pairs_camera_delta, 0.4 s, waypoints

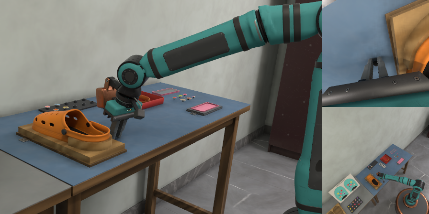R -143 86 1174, -30 84 45, -67 15 -72, 14. Base. Camera 442, 9 -95 -28

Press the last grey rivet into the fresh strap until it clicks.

position x=+0 y=-18 z=-5 rotation rx=+0.7 ry=-4.3 rz=-0.6 grip=-14 | base forward=+0 left=+0 turn_left=+0.0
